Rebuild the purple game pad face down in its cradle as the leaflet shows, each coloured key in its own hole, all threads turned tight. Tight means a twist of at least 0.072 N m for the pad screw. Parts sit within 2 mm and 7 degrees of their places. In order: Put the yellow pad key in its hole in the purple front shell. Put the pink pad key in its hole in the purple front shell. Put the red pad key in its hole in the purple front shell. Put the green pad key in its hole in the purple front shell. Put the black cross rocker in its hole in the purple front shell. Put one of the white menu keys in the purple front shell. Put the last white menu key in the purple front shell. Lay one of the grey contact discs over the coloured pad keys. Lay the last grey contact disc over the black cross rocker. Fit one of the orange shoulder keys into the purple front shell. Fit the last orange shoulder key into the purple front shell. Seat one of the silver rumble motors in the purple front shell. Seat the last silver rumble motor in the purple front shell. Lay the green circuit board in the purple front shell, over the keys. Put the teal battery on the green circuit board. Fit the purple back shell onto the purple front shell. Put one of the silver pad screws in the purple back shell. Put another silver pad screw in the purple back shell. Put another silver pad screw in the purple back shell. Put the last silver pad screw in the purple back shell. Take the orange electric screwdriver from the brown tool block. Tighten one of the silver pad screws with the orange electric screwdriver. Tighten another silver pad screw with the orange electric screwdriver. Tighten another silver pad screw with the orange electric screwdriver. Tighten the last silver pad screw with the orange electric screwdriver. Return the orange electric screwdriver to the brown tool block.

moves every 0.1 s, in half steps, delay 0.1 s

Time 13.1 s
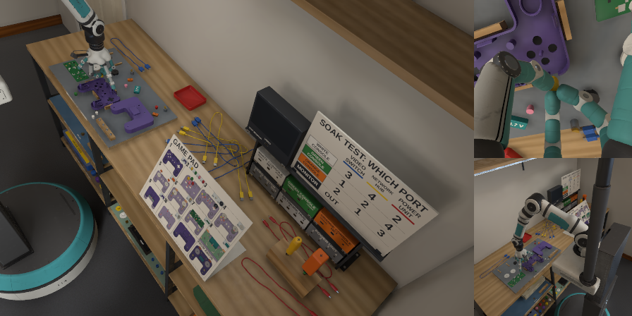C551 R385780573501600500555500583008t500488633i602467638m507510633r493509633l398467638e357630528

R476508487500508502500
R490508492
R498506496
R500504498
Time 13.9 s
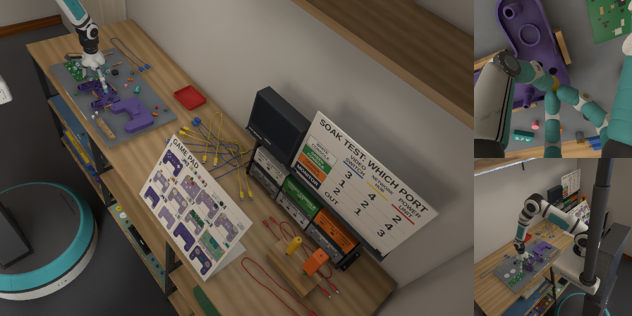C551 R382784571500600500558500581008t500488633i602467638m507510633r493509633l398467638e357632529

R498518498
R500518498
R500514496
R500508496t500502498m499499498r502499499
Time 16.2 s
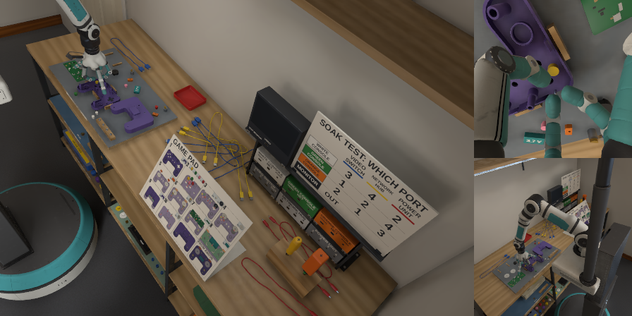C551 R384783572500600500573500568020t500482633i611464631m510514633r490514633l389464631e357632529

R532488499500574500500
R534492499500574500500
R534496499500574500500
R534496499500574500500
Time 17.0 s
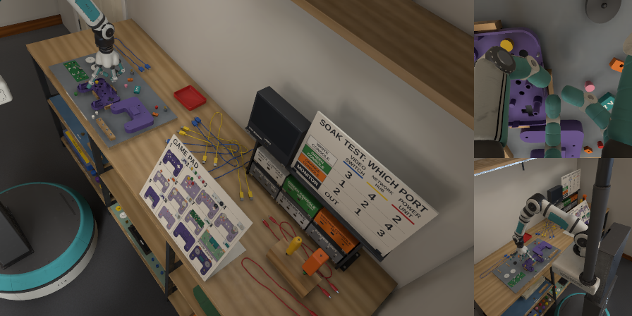C551 R400781572500600500589500454020t500482633i611464631m510514633r490514633l389464631e365635525

R534498501500576500500
R534498499500574500500
R534498499500574498500
R532498499500572498500
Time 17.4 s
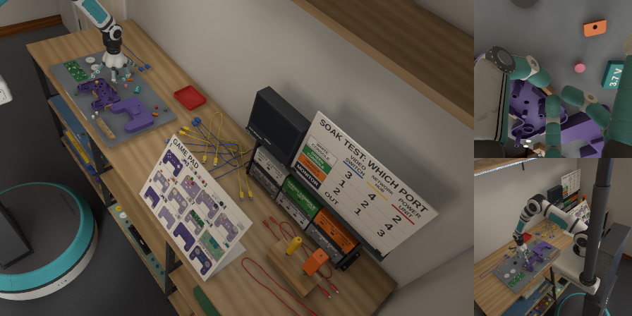C551 R408781573500600500549500413020t500482633i611464631m510514633r490514633l389464631e368638524

R528498499500564500500
R524498499500554500500
R518498499500540500500
R512498498500526500500
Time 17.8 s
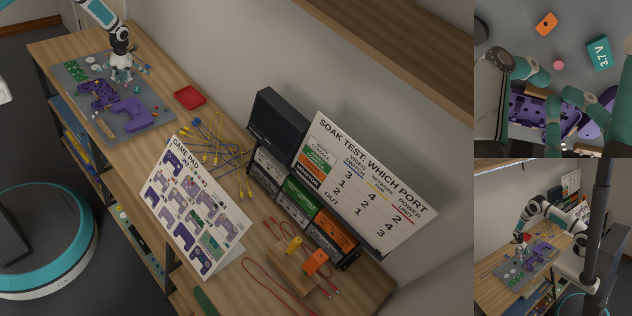C551 R414781573500600500505500400020t500482633i611464631m510514633r490514633l389464631e370640524

R506498498500514498500
hold
hold
R498510498
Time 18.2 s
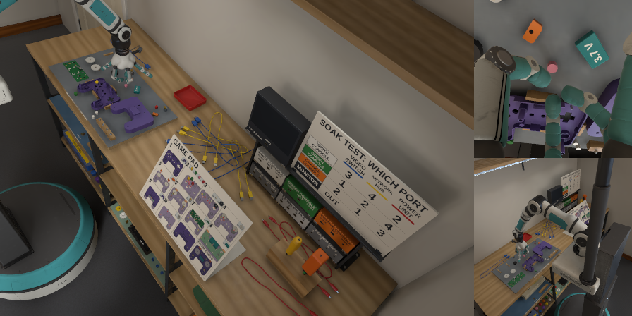C551 R415781573500600499495499400020t500482633i611464631m510514633r490514633l389464631e371640524

R498524498
R500534498
R500538498
R500530496502500500500
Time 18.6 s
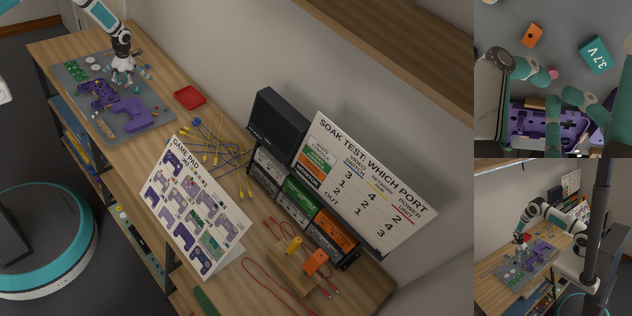C551 R415786573500600499496499400020t500482633i611464631m510514633r490514633l389464631e372644525

R500516496
R498506496
R498500498
hold
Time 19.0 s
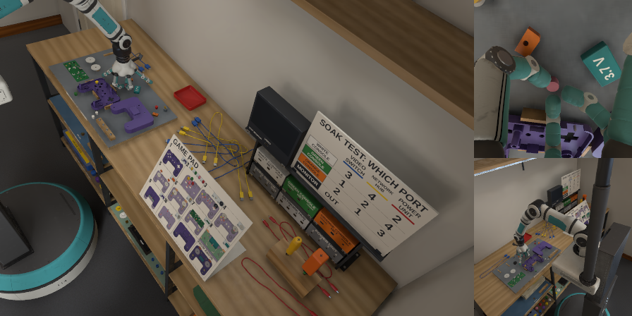C551 R415791573500600500496500400020t500482633i611464631m510514633r490514633l389464631e372648526

R500498498t500502500m499498500r501498500
Rt500505500m497496500r503496500
Rm497496500r503496500
Rt500505500m497495500r503496500
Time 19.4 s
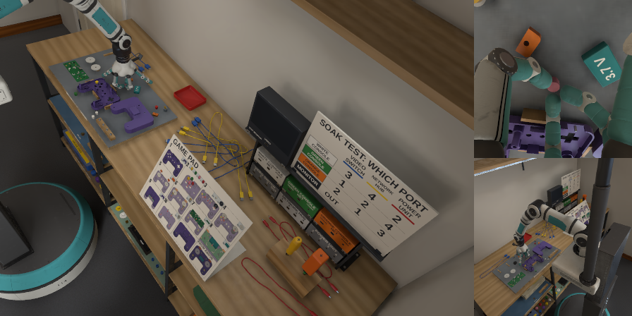C551 R415791573500600500496500400014t500485633i611464631m509512633r491512633l389464631e372648526

Rt500505500m497495500r503496500
Rt500505500m496495500r503496500
Rt500501499m499498498r501499499
Rt500502497i499500500m498498497r502498497l501500500
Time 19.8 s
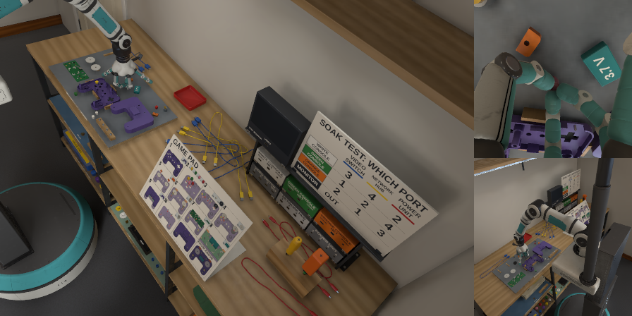C551 R415790573500600500496500400008t500488634i611464631m507509635r493510634l389464631e372647526

Ri498501502m498498496l502501502
Ri498501502l503501502
Ri499500501m498498498l501500501
hold
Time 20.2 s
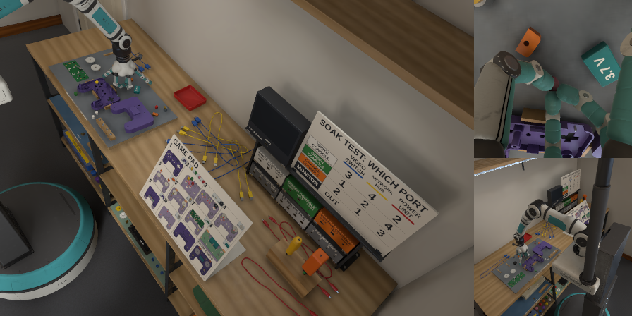C551 R415791573500600500496500400008t500488633i608465634m507509633r493510633l394466635e372648526

hold
R500486498
R498470496500498500500i499501501l501500500
R488452494500488500500
R472440493500478500500
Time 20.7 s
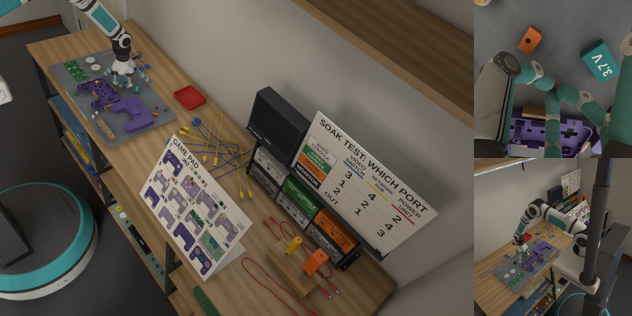C551 R414787573500600500498500400008t500488633i607465634m507509633r493510633l394465635e371642525

R444446486500470500500m498499499l504502503
R420462482500464502500
R409482477500464502500
R409498477500466500500
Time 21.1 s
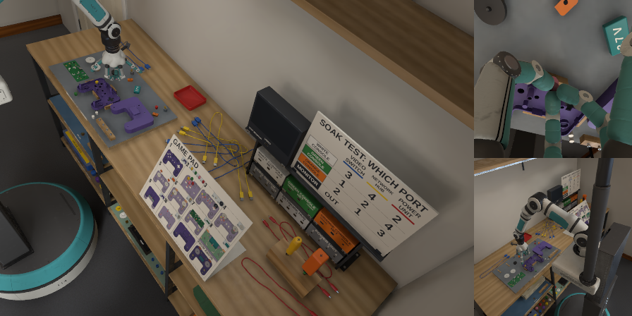C551 R400777570500600500522500402008t500488633i607466635m507509633r493510633l397467637e363629523

R421512480500468500500
R436518484500474502500
R458520489500482502500
R474518491500488500500
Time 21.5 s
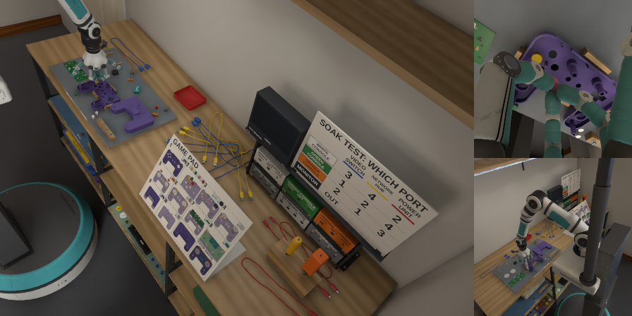C551 R384780567500600500543500410008t500488633i607466635m507509633r493510633l398467638e357628526

R488514496
R496508498
R500504498500500502500
R500502496
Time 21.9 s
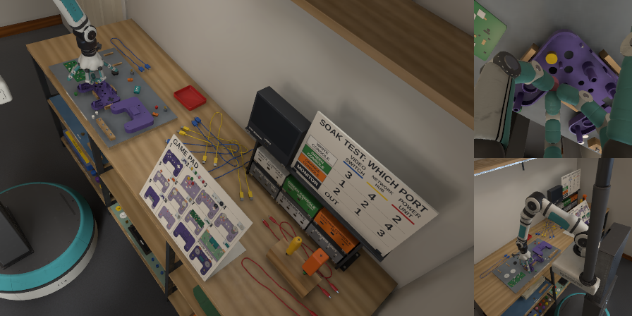C551 R382783566500600500546500411008t500488633i607466635m507509633r493510633l398467638e357629527

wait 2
R500498498
hold
R500500498
R500506498
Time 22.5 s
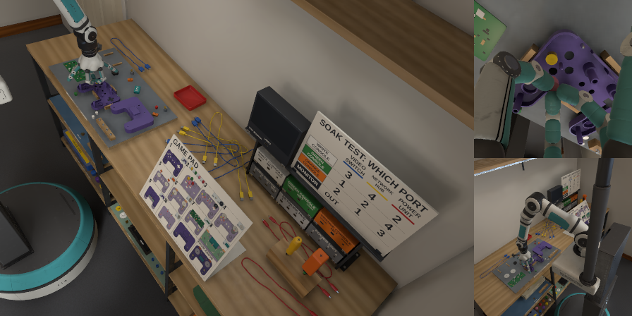C551 R382783566500600500546500411008t500488633i607466635m507509633r493510633l398467638e357629527

R500514498
R500518498
R500518498
R500514496
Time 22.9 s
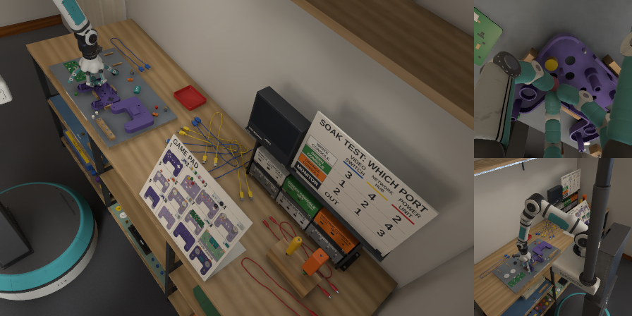C551 R382787566499600500546500411008t500488633i607466635m507509633r493510633l398467638e358633529

R500508498r501499499
Rt500501500m499500500
Rt500499500m501500500r500501500
Rm501501500
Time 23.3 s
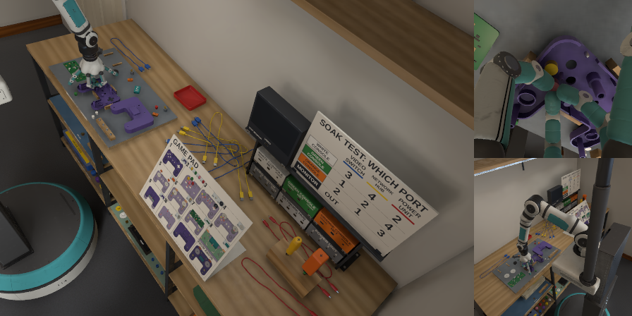C551 R382789566500600500546500411009t500488633i607466635m507510634r493510633l398467638e359634529

Rt500498500r499501500
Rt500497500i503499498m502503500r498503500l495498496
Ri504498496l492497494
Ri504498496l491497493
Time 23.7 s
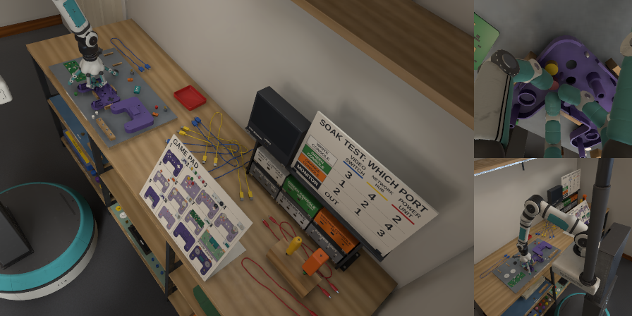C551 R382789566500600500546500411014t500485633i608465633m509512633r491512633l395466635e359634529

Rm500501500l494498495
Ri504499496m500501499l496499497
hold
hold
R502482496500506498500t500498500i502499498m501502500r499502500l499500499
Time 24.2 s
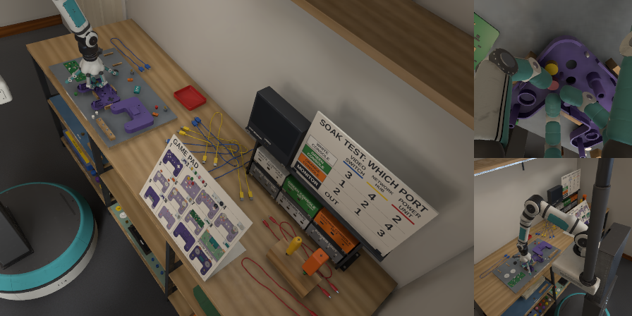C551 R382789566500600500546500411016t500484633i609465633m510513633r491513633l388464630e359634529

R510466494500514498500l498499498
R532456487500522500500
R557456478500530502500i504499496
R579468472500536500500
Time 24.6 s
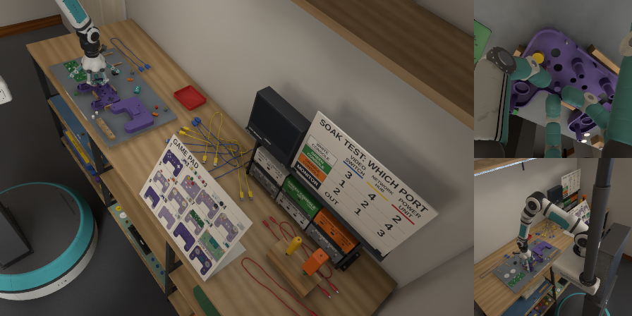C551 R389780564500600500531500405020t500483633i608465633m510515633r490515633l387463629e360628524

R591484469500538500500
R597494469500540500500
R597496467500540500500
R597498467500540498500
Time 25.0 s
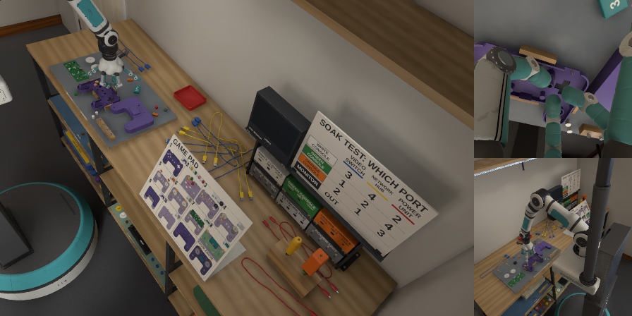C551 R410778557499600500501500400020t500483633i609465633m510515633r490515633l387463629e371630517

R597498467500540498500
R597498467498538500500
R597498467500538500500
R595500467500538498500
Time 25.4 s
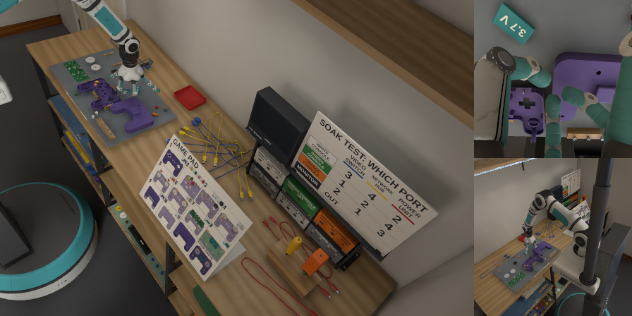C551 R432778550499600500471500404020t500483633i609465633m510515633r490515633l387463629e380637511

R593502469500538498500
R581504472500534498500
R567506478500528498500
R546508485500520498500
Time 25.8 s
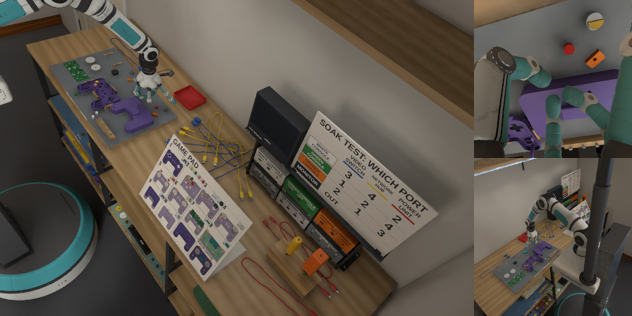C551 R450780544500600500447500415020t500483633i609465633m510515633r490515633l387463629e388646506

R528508489500512500500
R512502494500506500500
R504498498
hold
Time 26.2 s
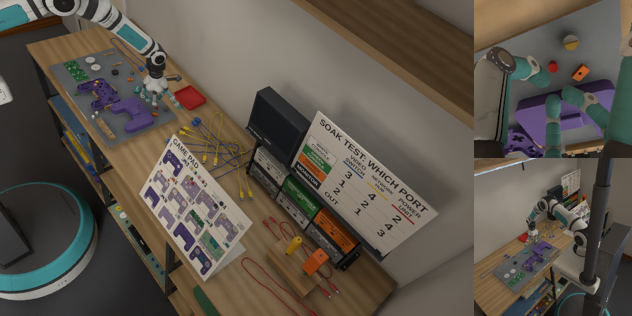C551 R455781543500600500442500419020t500483633i609465633m510515633r490515633l387463629e390649505

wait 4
R498498500
hold
hold
hold
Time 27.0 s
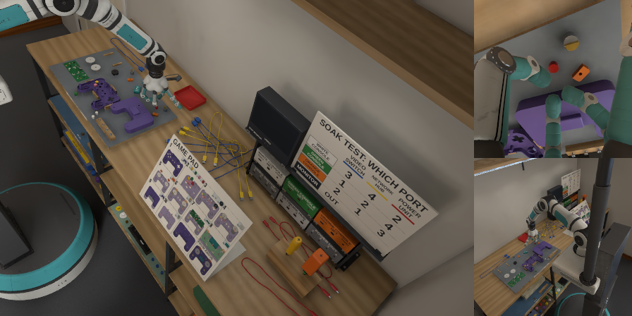C551 R454781543500600500442500419020t500483633i609465633m510515633r490515633l387463629e390649505

R498512498
R498526498
R498536498
R500536498
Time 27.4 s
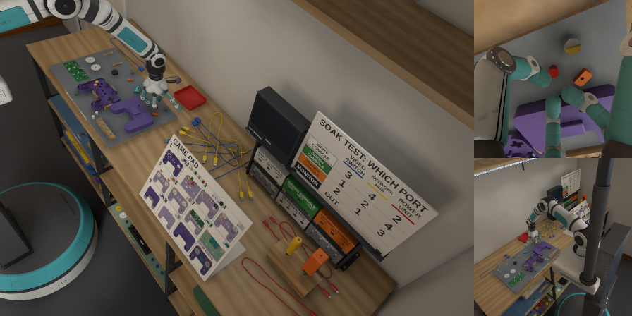C551 R454785543500600500442500419020t500483633i609465633m510515633r490515633l387463629e390651506

R498528496
R498518498
hold
hold
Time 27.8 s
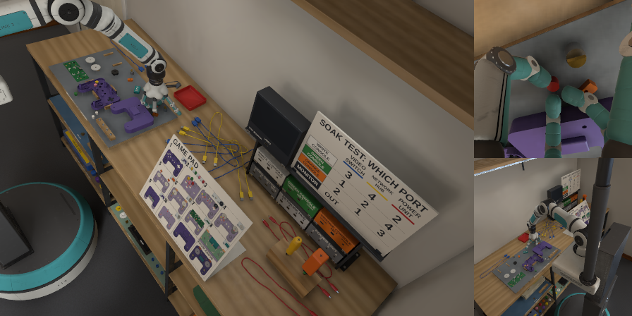C551 R454791543500600500442500419020t500483633i609465633m510515633r490515633l387463629e391657506

Rt500502500m499498500r501498500
Rt500505500m497496500r503495500
Rt500505500m497496500
Rt500505500m497496500r503495500
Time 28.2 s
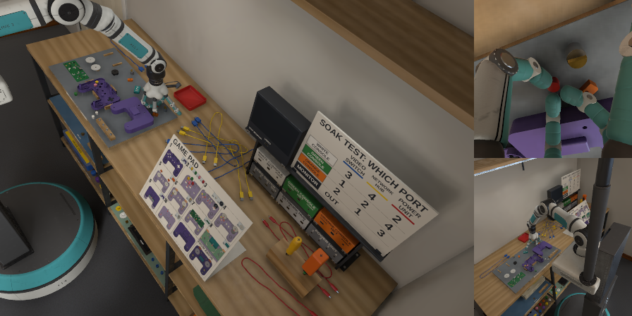C551 R454791543500600500442500419014t500486633i609465633m509512633r491512633l387463629e391657506

Rt500506500m497496500r504495499
Rt500501499m500499499r501499499
Rt500502498i503499497m499498498r502498497l502501502
Rt500502497i501500499l504501503
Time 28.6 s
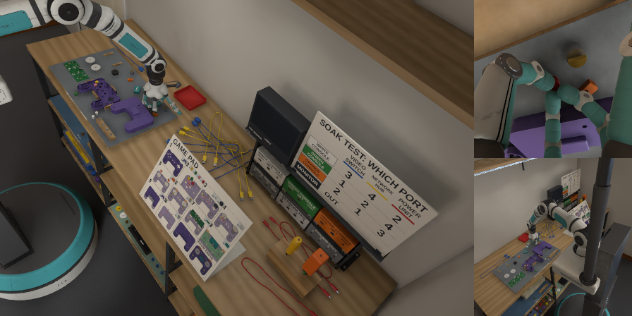C551 R454791543500600500442500419009t500488633i609465633m508510633r493510633l387463629e391657506

Ri499500500l505502504
Rt500502498l505502504
Ri500500499l506502504
hold
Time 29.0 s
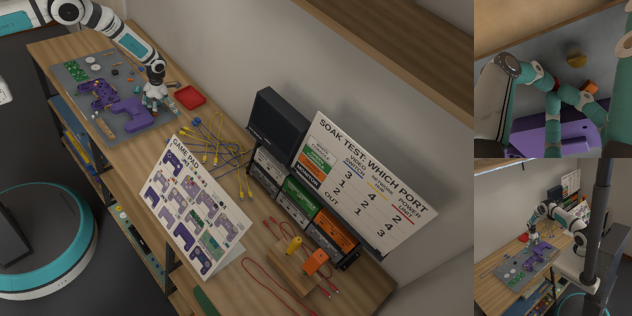C551 R454791543500600500442500419009t500488633i604466637m508510633r493510633l393465634e391657506

Rl504501503
hold
R498486498
R498470498
R498448500500498500500i504499497m498499499r501499499l501500501
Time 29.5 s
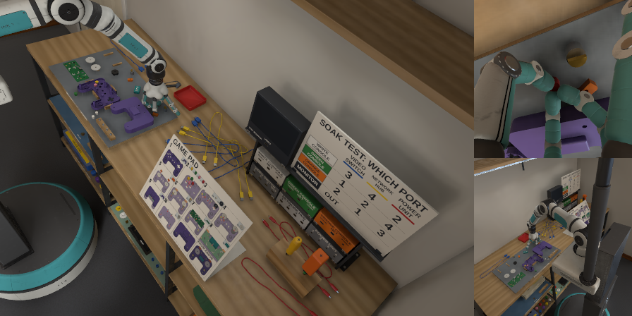C551 R454789543500600500442500419009t500488633i603467638m508510633r493510633l397467637e391654506

R492430500500496500500
R482414503500494500500
R468410509500490500500
R448422517500490500500
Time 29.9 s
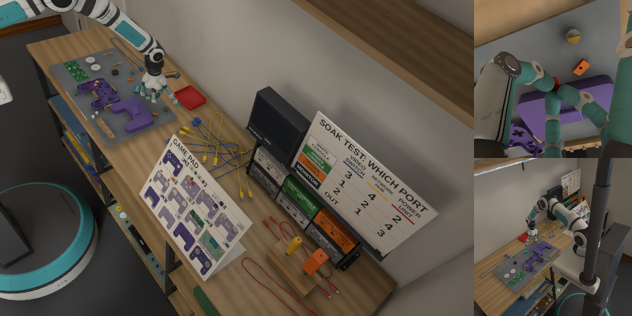C551 R451773544500600500445500416009t500488632i605466636m508511633r493510633l398467638e386639505

R429440522500492500500
R417466526498490502500
R409486527498490502500
R405496529500490502500
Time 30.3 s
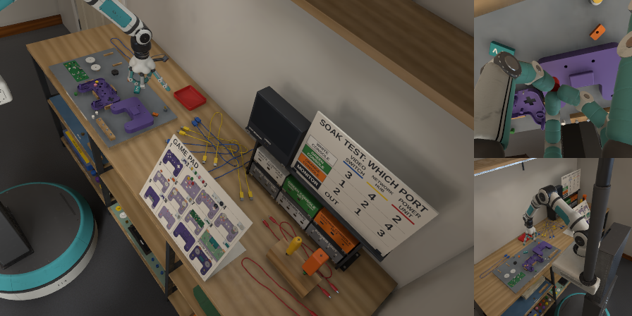C551 R438762549501600500451500413009t500488632i605466636m508511633r493510633l398467638e378628506

R405498529502492500500
R405498529500492500500
R405500529500490502500
R405508529500490502500
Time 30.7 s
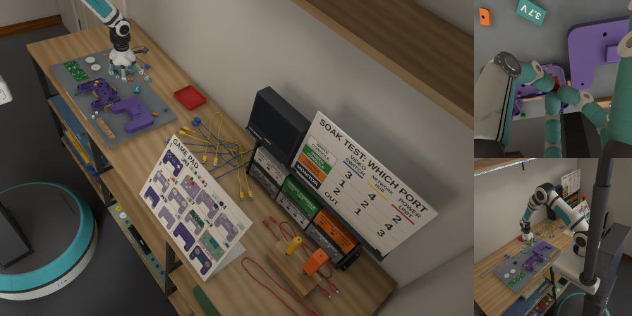C551 R417762556501600500457500410009t500488632i605466636m508511633r493510633l398467638e368621511

R409518527500490502500
R417536526500490502500m498498498r502499499
R427552522502492500500
R446560514502492500500
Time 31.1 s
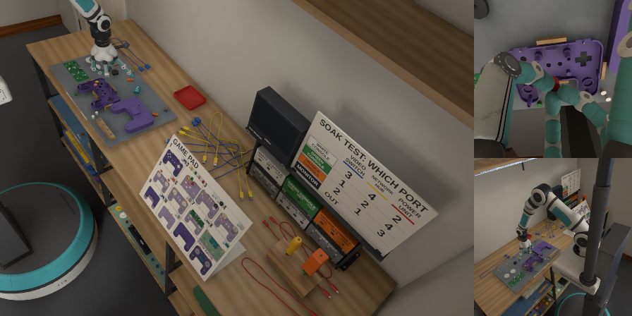C551 R395768563500600499465500406009t500488632i605466636m508511633r493510633l398467638e359622520

R464558509500494500500
R480548505500494500500
R488534500
R494520498
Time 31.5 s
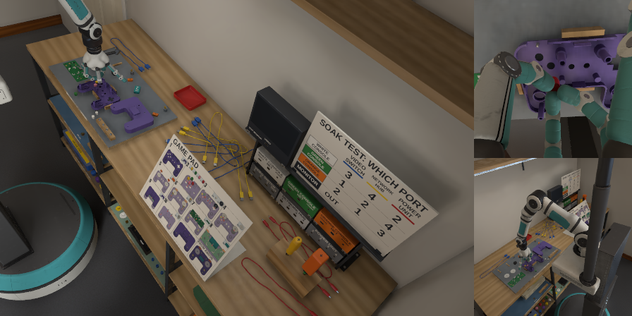C551 R387780566500600499469499405009t500488632i605466636m508511633r493510633l398467638e359628525

R498512498
R500506498
hold
R500498498502500500500
